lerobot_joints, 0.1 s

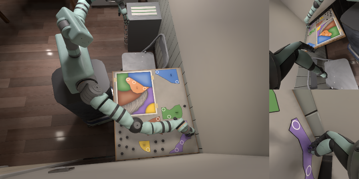R joints 51 63 -44 46 65 -52 23, 595 -623 16, -9 -35 -93, 97 -24 0, 1, tips 13 30 105, 18 43 106, 4 45 105. L joints 47 78 -7 112 150 -107 8, 401 269 283, 0 0 -100, -27 96 0, 81, tips 13 10 103, 18 -89 104, 3 -90 105. Torso joints 253. Base. Camera 161 -578 1137, 16 33 -93, 94 -32 4
{"right_j1.pos": 51.3, "right_j2.pos": 63.2, "right_j3.pos": -43.7, "right_j4.pos": 45.7, "right_j5.pos": 65.4, "right_j6.pos": -51.7, "right_j7.pos": 22.6, "right_grip.pos": 2, "right_thumb_x.pos": 12.7, "right_thumb_y.pos": 30.1, "right_thumb_z.pos": 104.6, "right_index_x.pos": 18.2, "right_index_y.pos": 43.1, "right_index_z.pos": 105.8, "right_middle_x.pos": 3.6, "right_middle_y.pos": 44.8, "right_middle_z.pos": 105.2, "left_j1.pos": 47.5, "left_j2.pos": 78.2, "left_j3.pos": -7.1, "left_j4.pos": 112.3, "left_j5.pos": 149.7, "left_j6.pos": -107.3, "left_j7.pos": 8.1, "left_grip.pos": 100, "left_thumb_x.pos": 12.8, "left_thumb_y.pos": 10.3, "left_thumb_z.pos": 103.3, "left_index_x.pos": 17.8, "left_index_y.pos": -89.0, "left_index_z.pos": 104.3, "left_middle_x.pos": 3.4, "left_middle_y.pos": -89.5, "left_middle_z.pos": 105.2, "t1.pos": 252.7, "forward.pos": 0.0, "left.pos": 0.0, "turn_left.pos": 0.0}

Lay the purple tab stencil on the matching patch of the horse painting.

{"right_j1.pos": 51.4, "right_j2.pos": 64.2, "right_j3.pos": -43.3, "right_j4.pos": 47.1, "right_j5.pos": 65.9, "right_j6.pos": -53.1, "right_j7.pos": 23.2, "right_grip.pos": 0, "right_thumb_x.pos": 13.3, "right_thumb_y.pos": 37.8, "right_thumb_z.pos": 102.8, "right_index_x.pos": 17.2, "right_index_y.pos": 39.6, "right_index_z.pos": 103.9, "right_middle_x.pos": 3.6, "right_middle_y.pos": 45.5, "right_middle_z.pos": 104.8, "left_j1.pos": 47.4, "left_j2.pos": 78.2, "left_j3.pos": -7.0, "left_j4.pos": 112.4, "left_j5.pos": 149.7, "left_j6.pos": -107.2, "left_j7.pos": 8.1, "left_grip.pos": 100, "left_thumb_x.pos": 12.8, "left_thumb_y.pos": 10.3, "left_thumb_z.pos": 103.3, "left_index_x.pos": 17.8, "left_index_y.pos": -89.0, "left_index_z.pos": 104.3, "left_middle_x.pos": 3.4, "left_middle_y.pos": -89.5, "left_middle_z.pos": 105.2, "t1.pos": 252.8, "forward.pos": 0.1, "left.pos": 0.0, "turn_left.pos": 0.0}
